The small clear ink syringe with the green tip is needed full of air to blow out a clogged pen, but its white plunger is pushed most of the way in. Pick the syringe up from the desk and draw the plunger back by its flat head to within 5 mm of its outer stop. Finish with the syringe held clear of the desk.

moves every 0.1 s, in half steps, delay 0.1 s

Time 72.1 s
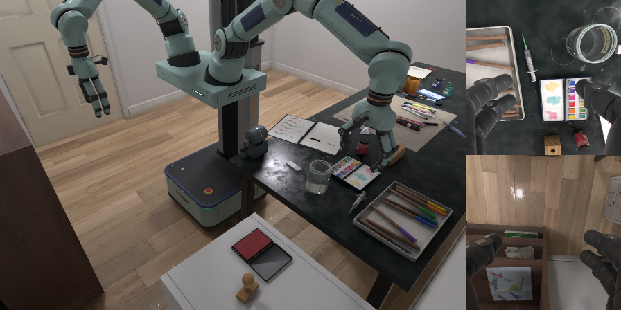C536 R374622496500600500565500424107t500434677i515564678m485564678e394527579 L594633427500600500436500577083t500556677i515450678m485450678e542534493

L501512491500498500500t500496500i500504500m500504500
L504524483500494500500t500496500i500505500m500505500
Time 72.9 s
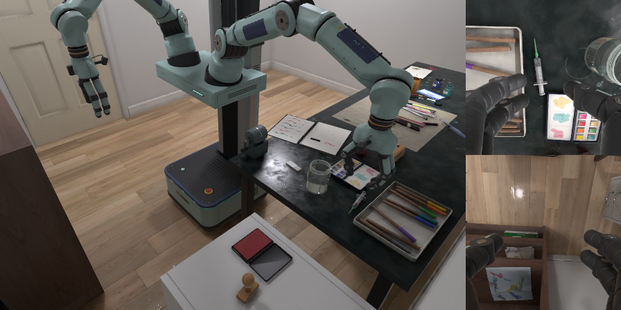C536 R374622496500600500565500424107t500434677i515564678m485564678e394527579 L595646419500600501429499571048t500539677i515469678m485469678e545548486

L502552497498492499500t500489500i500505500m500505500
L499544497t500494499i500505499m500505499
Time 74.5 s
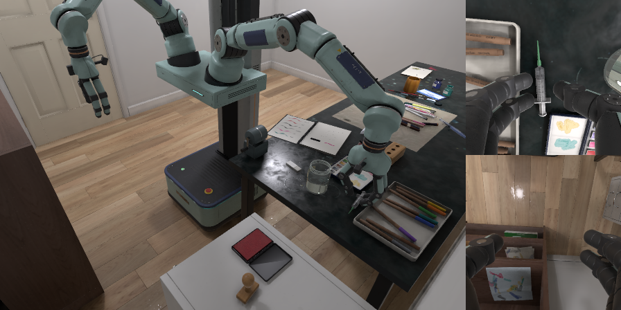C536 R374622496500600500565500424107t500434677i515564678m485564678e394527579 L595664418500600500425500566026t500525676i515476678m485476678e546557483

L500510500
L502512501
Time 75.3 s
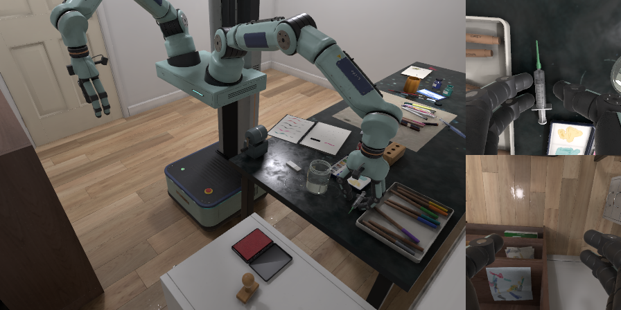C536 R374622496500600500565500424107t500434677i515564678m485564678e394527579 L595668418500600500425500566025t500525676i515477678m485476678e547560482

L500500500i500500501
Lt500500501
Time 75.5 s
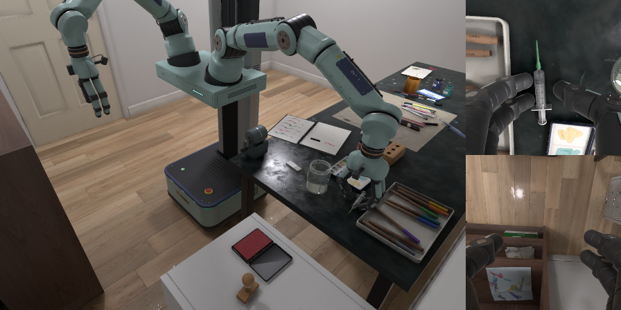C536 R374622496500600500565500424107t500434677i515564678m485564678e394527579 L595668418500600500425500566025t500525676i515477678m485477678e547561482

hold
hold
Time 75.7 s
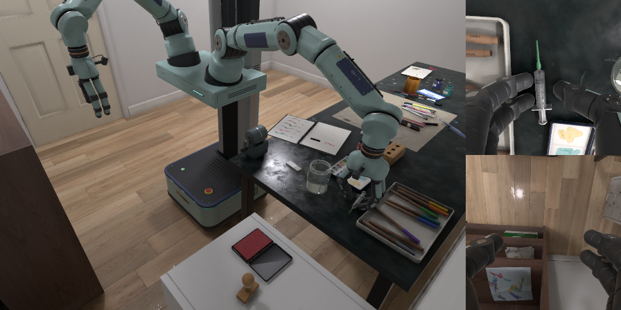C536 R374622496500600500565500424107t500434677i515564678m485564678e394527579 L595668418500600500425500566025t500525676i515477678m485476678e547560482

Li500499500
hold
hold
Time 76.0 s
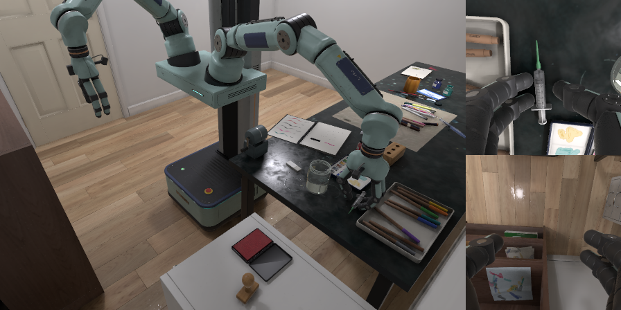C536 R374622496500600500565500424107t500434677i515564678m485564678e394527579 L595668418500600500425500566025t500524677i515477678m485476678e547560482

L500504500t500501500
Lt500497500i500503500m500502500
Lt500495500i500505500m500504500
hold
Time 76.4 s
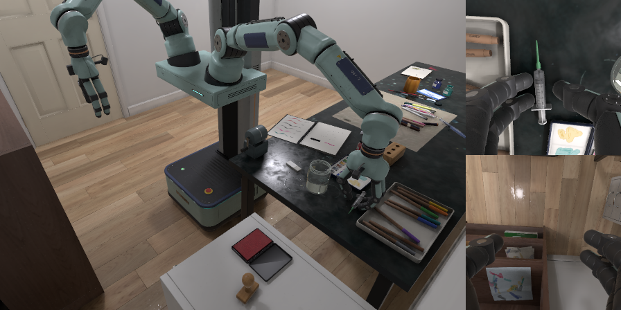C536 R374622496500600500565500424107t500434677i515564678m485564678e394527579 L595668418500600500425500566025t500524677i515477678m485477678e547560482

L500504500500500500500t500495500i500506500m500504500
Lt500495500i500506500m500504500
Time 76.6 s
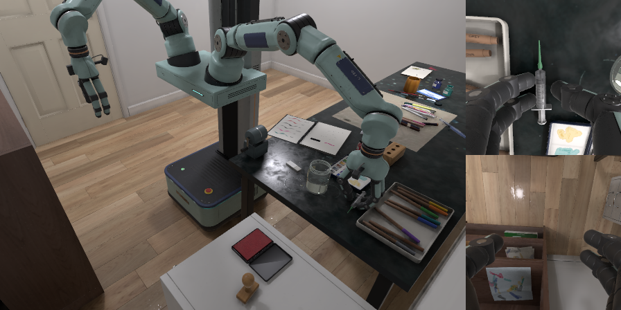C536 R374622496500600500565500424107t500434677i515564678m485564678e394527579 L595668418500600500425500566018t500521677i515481678m485480678e547560482

L501504498500500500500t500495500m500504500
Lt500494500i500506500m500504501
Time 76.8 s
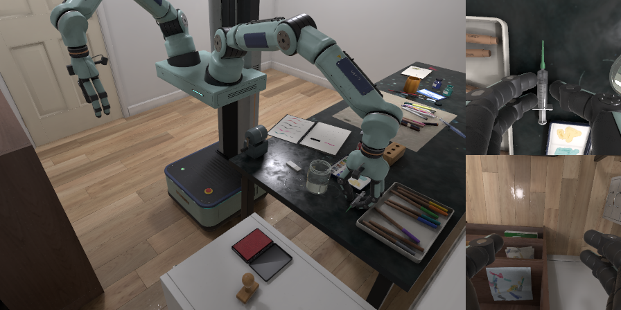C536 R374622496500600500565500424107t500434677i515564678m485564678e394527579 L595668418500600500425500566015t500520677i515483678m485481678e547560482

Lt500494500i500506500m500504501
Lt500499500i500506500m500505500
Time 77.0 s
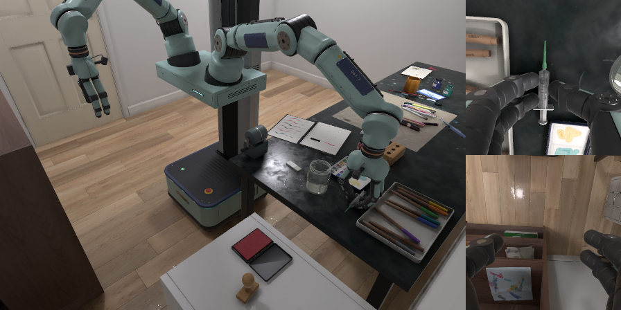C536 R374622496500600500565500424107t500434677i515564678m485564678e394527579 L595668418499600500425499566010t500517677i515486679m485484678e547561482

Lt500497499i500502499m500502499
Lt500494497i500504498m500503498
Li500503498
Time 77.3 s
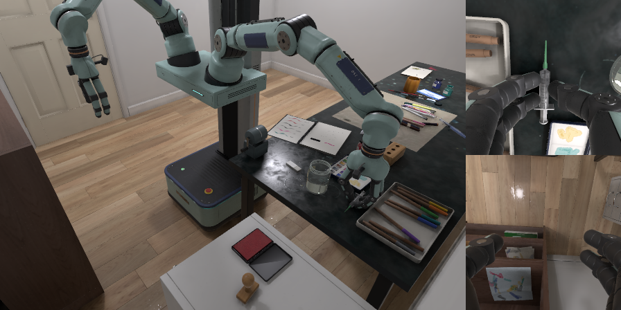C536 R374622496500600500565500424107t500434677i515564678m485564678e394527579 L595668418500600500425500566009t500518678i515488679m485485679e547561482

Lt500492497i500505498m500504498
hold
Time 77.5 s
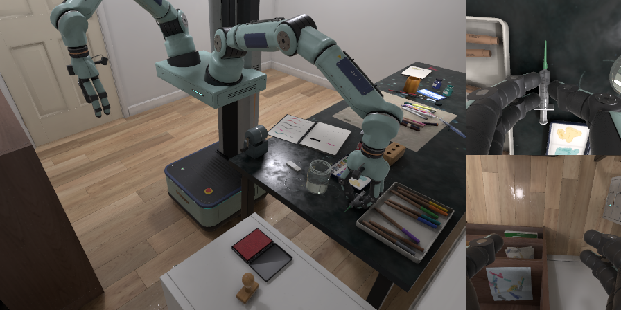C536 R374622496500600500565500424107t500434677i515564678m485564678e394527579 L595668418500600500425500566008t500517677i515488679m485485678e547561482

hold
R528498497502506494500t500503500i500497500m500497500 L500496500
R561494495503512485500t500506500i500494500m500494500 L500486500
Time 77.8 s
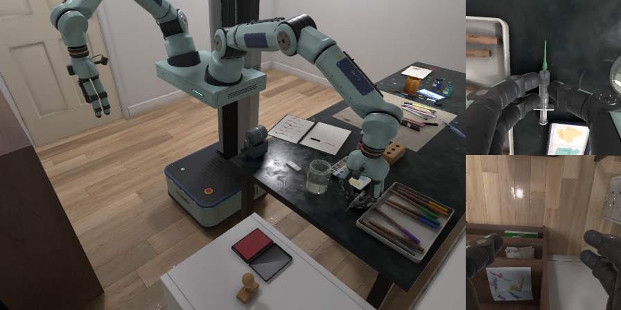C536 R374622496500600500565500424107t500434677i515564678m485564678e394527579 L595668418500600500425500566008t500516677i515488678m485485678e547561482

R594492494505520479500t500509500i500490500m500490500 L500468500
R613490494506524473500t500510500i500489500m500489500 L499452502
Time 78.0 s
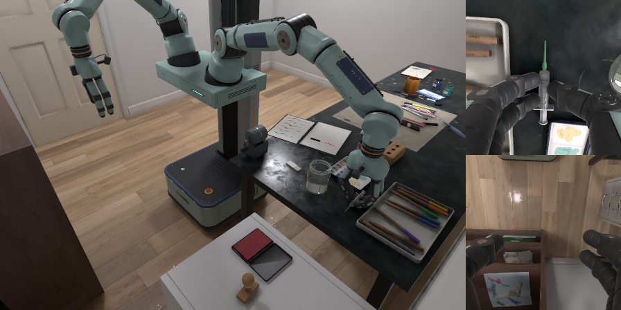C536 R381621495505600501561498421102t500437677i515561678m485561678e395527578 L595667418500600500425500566008t500516677i515487679m485485678e547560482

R627492492507526468500t500508500i500488500m500488500 L497436505
R628492490507528468500t500506500i500488500m500488500 L496426507502496501500
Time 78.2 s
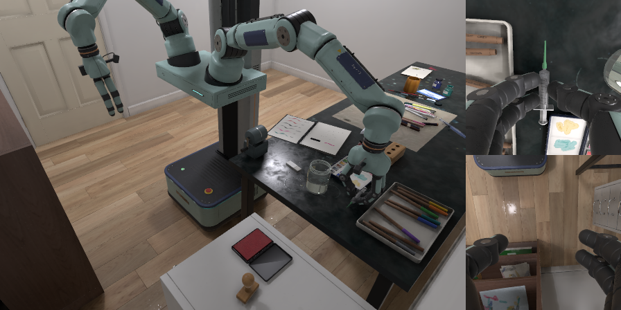C536 R392620495514599502554494416090t500443677i515555678m485555678e397527578 L595662418500600500425500566008t500516677i515487679m485485678e546557483

R628492493507528468500t500505500i500488500m500488500 L490420510504484501500
R625492493506526470500t500506500i500488500m500488500 L483422518508468503500
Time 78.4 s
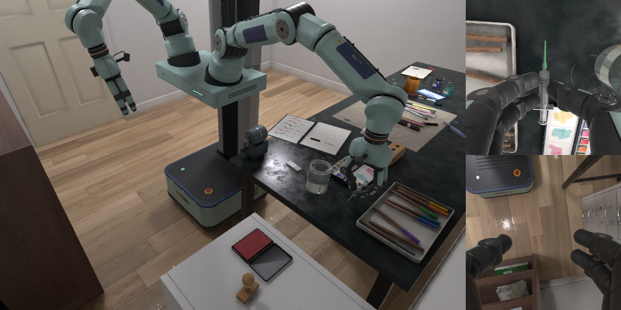C536 R406619493525597503544491411079t500447677i515548678m485548678e399528577 L595655419500600500424500566007t500516677i515487679m485485678e545552484

R627494492507526468500t500508500i500488500m500488500 L475428526511452502500
R628494490505528467500t500510500i500488500m500488500 L471436536512444503500
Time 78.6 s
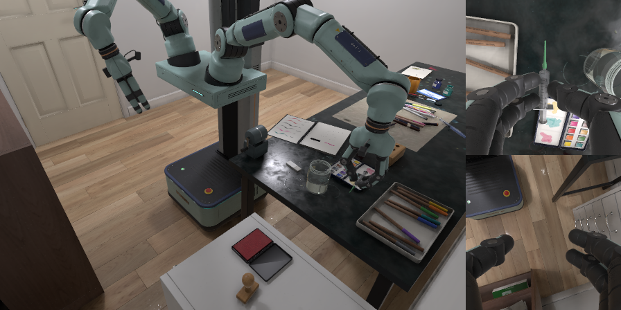C536 R416619493533594502537489408072t500449677i515543678m485543678e400528576 L594649420499600501420499560007t500516677i515487679m485485678e543547486

R628494490505528467500t500511500i500488500m500488500 L460448545514440505500
R627494492504528469500t500512500i500489500m500489500 L454460553515438506500
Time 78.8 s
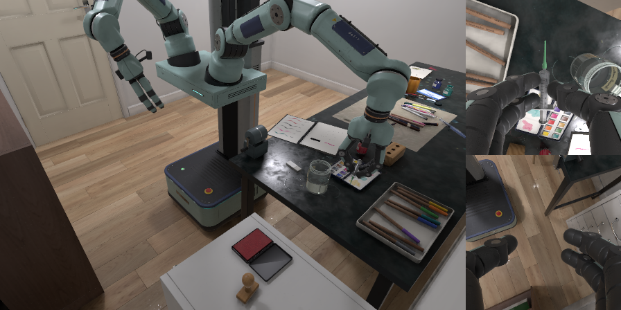C536 R430618492543590501527488404060t500453677i515536678m485536678e402528575 L591641423498600505410496544007t500516677i515487679m485485678e540542487

R627496492504528469500t500512500i500495500m500495500e519496496 L452472557515438506500
R628498490505528467500t500512500i500496500m500496500 L451478558514440505500
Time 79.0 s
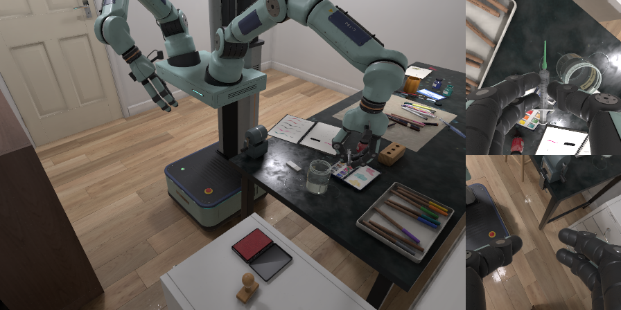C536 R447617490554584497513488402043t500462677i515528678m485528678e404527575 L585635430494599509402492518007t500516677i515487679m485485678e537537489

R628500490505528467500t500502499i500497499m500497499 L448484562515440503500
R626500489505528467500t500507498i500491498m500491498 L447488563517438504500
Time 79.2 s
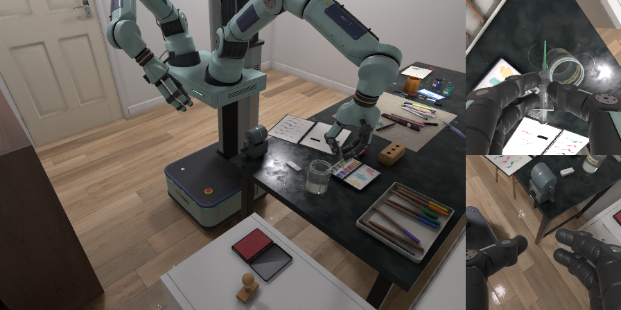C536 R461617489563577493502490401033t500469677i515525678m485525678e406527575 L580633436490599512401491496007t500516677i515487679m485485678e534532491

R627502487504528469500t500502500i500499500m500499500 L447492563515438506500
R630504487504528469500t500503501 L448492562514438505500
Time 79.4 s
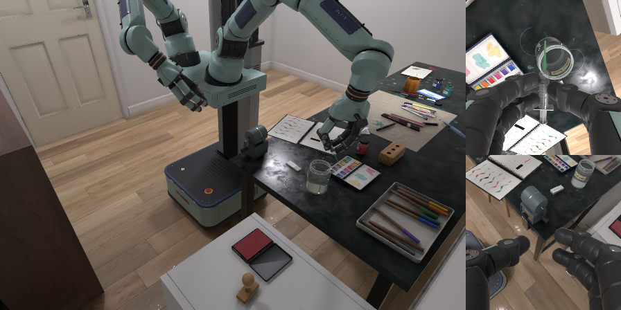C536 R474617488570570488491493401029t500471676i515522677m485522677e408528573 L575631442486598515404491474007t500516677i515487679m485485678e531527493

R630504487504528469500t500499501i500502501m500502501 L447494563514440505500
R627508484504528469500t500507498i500495499m500495499 L447494563514440505500
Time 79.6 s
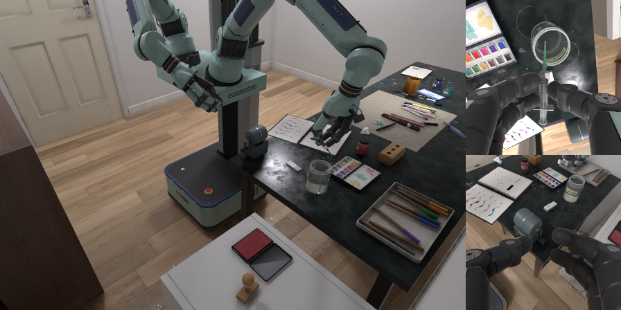C536 R488617486576563483481496402025t500473676i515521678m485521678e410530571 L569631449482597515412491452007t500516677i515487679m485485678e529522497

R626512482506528470500t500502500i500501500m500501500 L447496563515440506500
R624514480506528470500 L450496563514440505500
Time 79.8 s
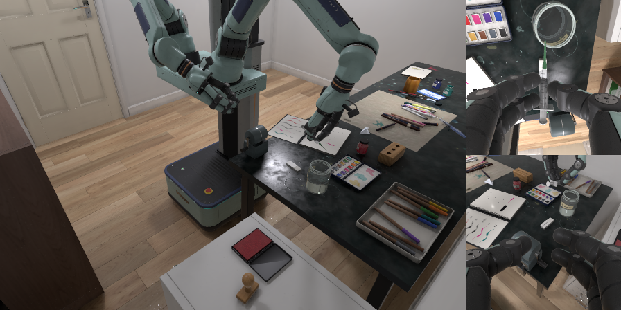C536 R501617484580555477472501404025t500474676i515521678m485521678e411534569 L564630455477596515425492434007t500516677i515487679m485485678e527518500

R610516480502524475500e504574459 L455496556512446503500
R590520481501518481500 L460494548512456503500
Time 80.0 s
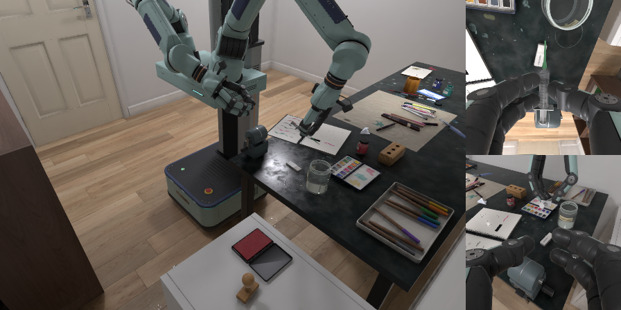C536 R515618482583547470463507407022t500476676i515521678m485521678e413540565 L558630462472595514441495419007t500516677i515487679m485485678e526514504

R566518482500510490500 L471496536509466504500
R546516483 L479498524506476502500
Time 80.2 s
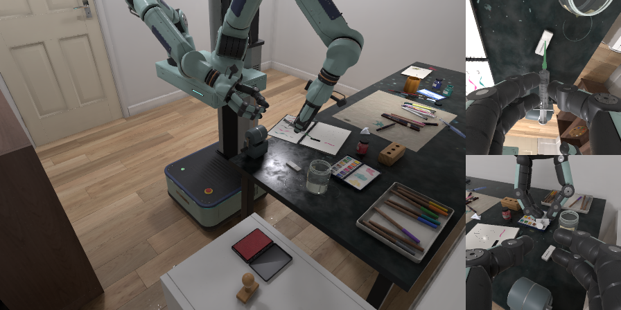C536 R523619480584543466459510409024t500476676i515523678m485523678e415547561 L555629466470594513453497412007t500516677i515487679m485485678e525510508

R526508491498502499500 L488500514504488501500
L497500505502496501500
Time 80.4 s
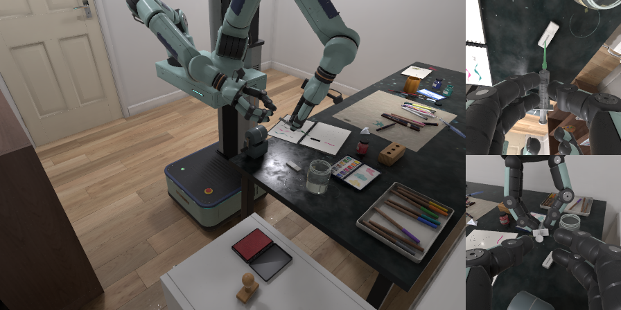C536 R530622478584540464457511410025t500475676i515523678m485523678e418551559 L552629470467594512465499406007t500516677i515487679m485485678e525509511

L499500502
hold
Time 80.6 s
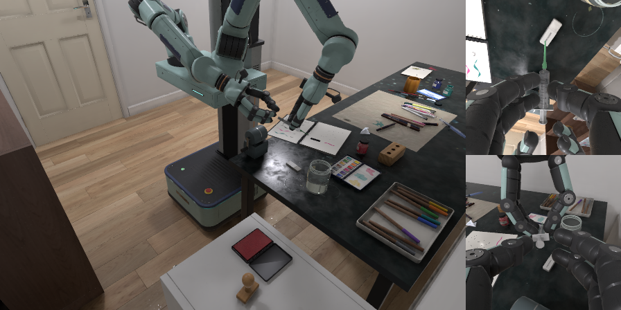C536 R531622478584540464457511411025t500475676i515523678m485523678e418552558 L551629471467594512467500406007t500516677i515487679m485485678e525508511

R500500500
hold
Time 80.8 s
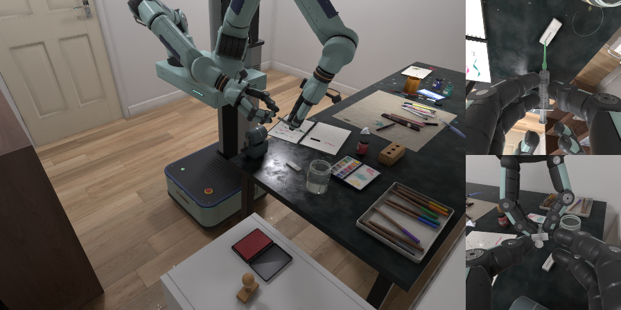C536 R531622477584540464456511411025t500475676i515523678m485523678e418552558 L551629471466593512467500406007t500516677i515487679m485485678e525508511

R501502498
R510504500498504499500
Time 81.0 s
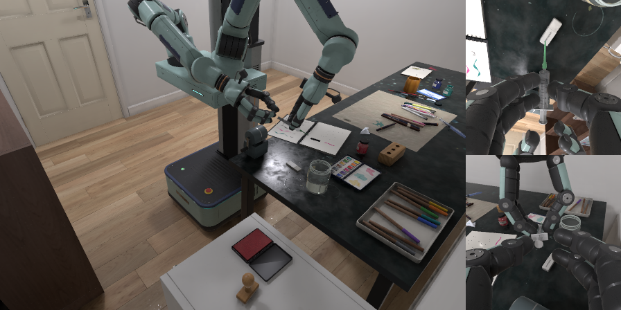C536 R531622477584540464456511411025t500475676i515523678m485523678e418552558 L551629471466593512467500406007t500516677i515487679m485485678e525508511

R521508502497510501500
R526512501496510502500
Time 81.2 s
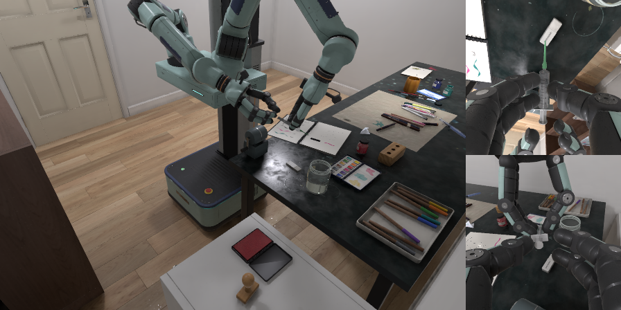C536 R532623477584540463455511411025t500475676i515523678m485523678e417553558 L551629471466593512467500406007t500516677i515487679m485485678e525508511

R524510497496508502500
R518506495497506501500
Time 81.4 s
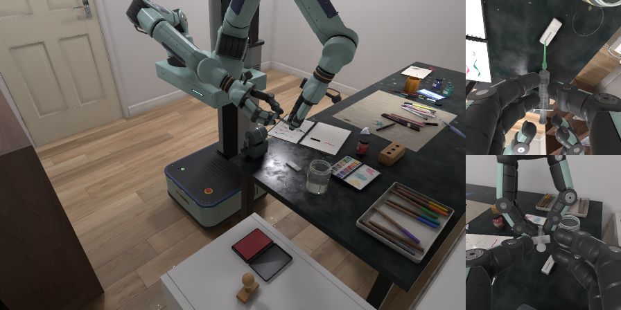C536 R536624477582540459452509413025t500475676i515523678m485523678e416558557 L551629471466593512467500406007t500516677i515487679m485485678e525508511

R512504496
R507502497
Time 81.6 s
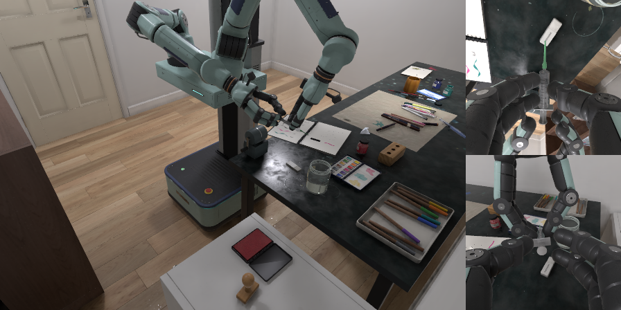C536 R537625476581540457450508414025t500475676i515523678m485523678e415563555 L551629471466593512467500406007t500516677i515487679m485485678e525508511

hold
hold
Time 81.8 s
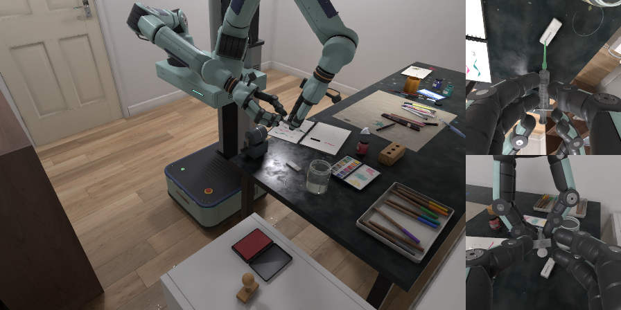C536 R538625476581540456450508414025t500475676i515523678m485523678e415564555 L551629471466593512467500406007t500516677i515487679m485485678e525508511

Rt500501500i500499500m500499500
Rt500505500i500496500m500496500
hold
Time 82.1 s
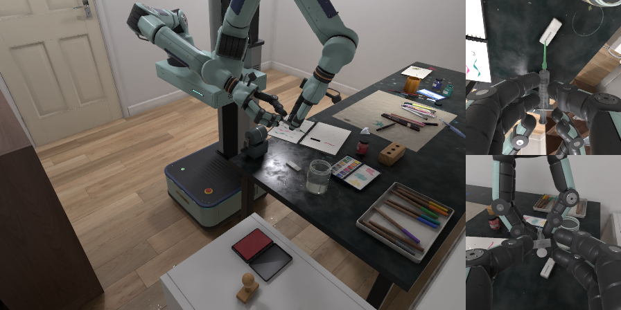C536 R538625476581540456450508414024t500476676i515523678m485523678e415564555 L551629471466593512467500406007t500516677i515487679m485485678e525508511

Rt500505500i500496500m500496500
Rt500505500i500496500m500496500
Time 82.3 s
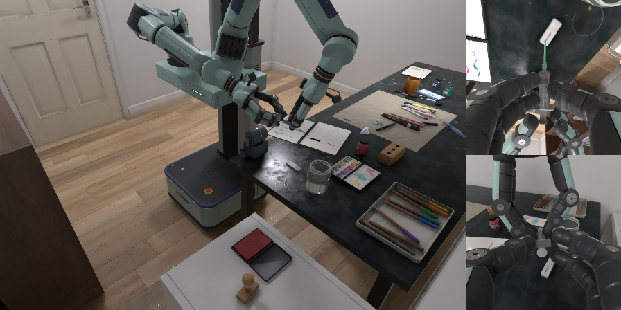C536 R538625476581540456450508414018t500480676i515520678m485520678e415564555 L551629471466593512467500406007t500516677i515487679m485485678e525508511

Rt500505500i500496500m500496500 Lt500494498i500506497
Rt500505500i500496500m500496500
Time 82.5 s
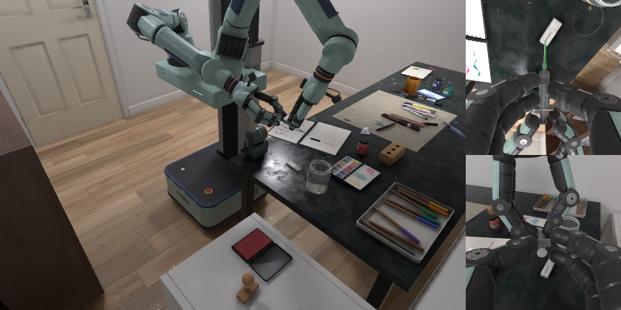C536 R538625476581540456450508414013t500482676i515518678m485518678e415564555 L551629471466593512467500406007t500516677i515487679m485485678e525508511

Rt500505500i500496500m500496500
Rt500505500i500496500m500496500
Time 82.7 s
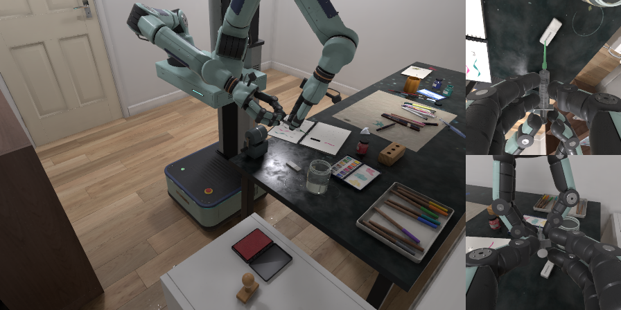C536 R538625476581540457450508414008t500485677i515516678m485516678e415564555 L551629471466593512467500406008t500516677i515488678m485485678e525508511

Rt500505500i500496500m500496500
Rt500499500i500496500m500501500
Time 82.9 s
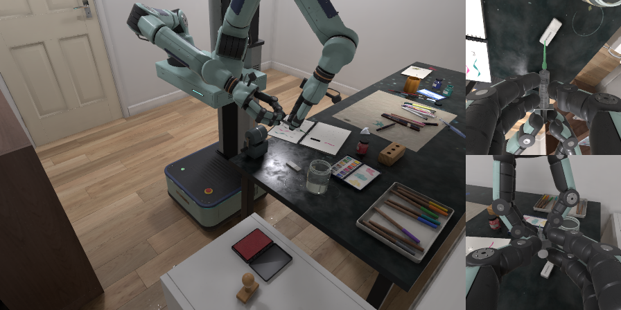C536 R538625476581540457450508414004t500487677i515513678m485514678e415564555 L551629471466593512467500406008t500516677i515488678m485485678e525508511

Ri500496500m500501500
Ri500495500
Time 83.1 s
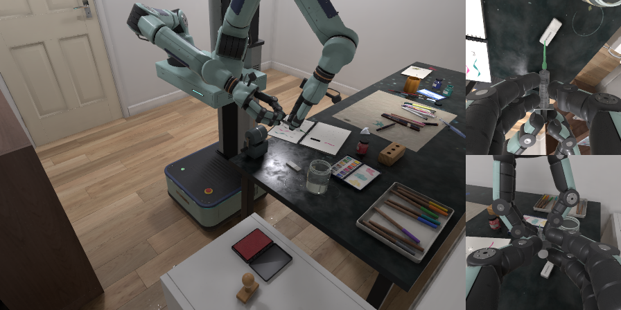C536 R538625476581540457450508414003t500487677i515511678m485514678e415564555 L551629471466593512467500406007t500516677i515488678m485485678e525508511

Rt500503499i500500499m500498500
Rt500507498i500499499m500496499
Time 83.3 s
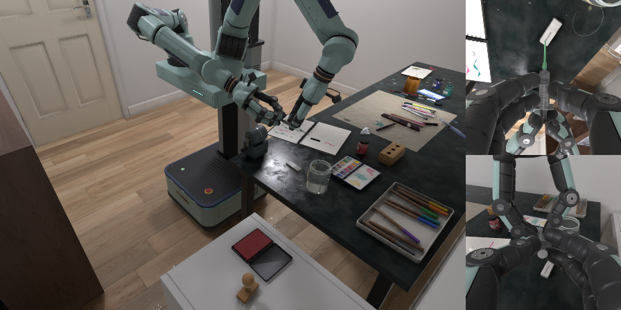C536 R538625476581540456450508414003t500486677i515509678m485515678e415564555 L551629471466593512467500406007t500516677i515488678m485485678e525508511

Rt500509497i500498498m500494498
Rt500505498i500499499m500496498
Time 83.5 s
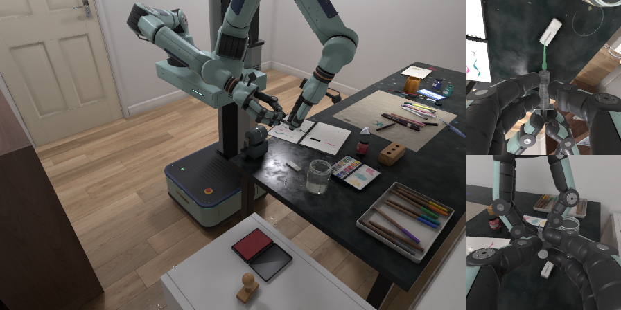C536 R538625476581540457450508414000t500489676i515509677m485514678e415564555 L551629471466593512467500406007t500516677i515488678m485485678e525508511

Rt500502499i500500501
Ri500501501
